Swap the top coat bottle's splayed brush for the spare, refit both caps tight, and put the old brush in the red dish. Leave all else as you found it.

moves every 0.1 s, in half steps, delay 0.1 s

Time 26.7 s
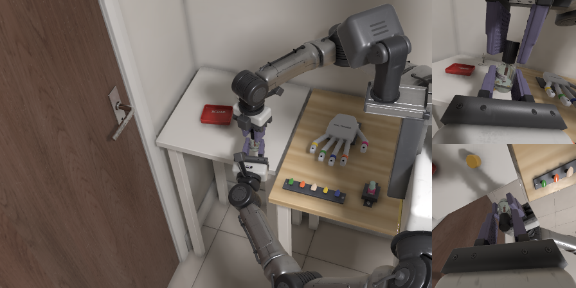C549 R498802512500600500573500432030e566763556 L499812515521479596598500479031e520813396

R500500500500606500500
R498500499500606500500
R500500500500606500500
R500500500500606500500e502502501
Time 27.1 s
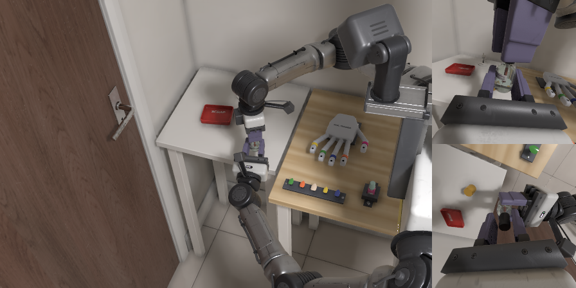C549 R498802512500600500505500400030e566765555 L499812515521479596598500479031e520813396

R500500500500606500500
R500500500500606500500
R500500500500606500500
R500500500500606500500
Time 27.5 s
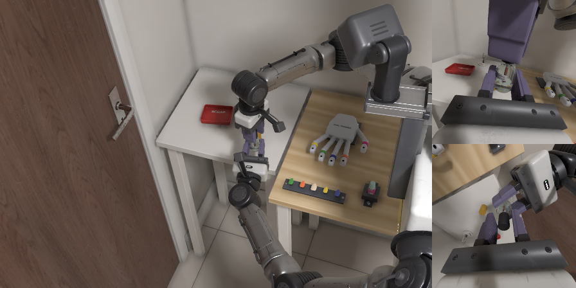C549 R498802512500600500435500424030e566767555 L499812515521479596598500479031e520813396

R500500500500600500500
R500500500500564500500
hold
hold
